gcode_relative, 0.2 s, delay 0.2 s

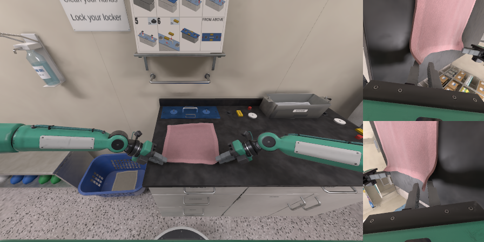R 438 -177 37, 2 74 -67, 0 -67 -74, 18. L 433 87 36, 0 -74 -67, -1 -67 74, 18. Base. Head 0 41. Camera 139 0 539, 75 0 -66, 0 -100 0

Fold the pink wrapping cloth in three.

T1 G91 G1 X-1.3 Y-16.0 Z1.2
T2 G91 G1 X-1.0 Y16.6 Z0.7
